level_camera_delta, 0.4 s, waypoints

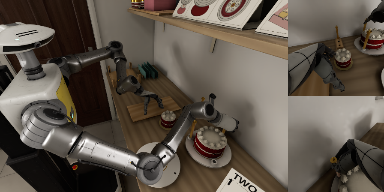R 431 557 522, 43 72 54, 76 3 -65, 2, tips 16 37 133, 18 62 135, 7 49 68, -11 46 60. L 50 587 674, 20 91 -36, -85 -2 -52, 104, tips 9 10 133, 24 -113 135, 7 -113 136, -11 -113 131. Base. Camera 709, -1 58 82, 100 2 0

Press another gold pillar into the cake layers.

R500509499500500500498t505539480i508460476m500500500r500499501 L500500500t500500500i500499500m500500500r500500500 B500500500
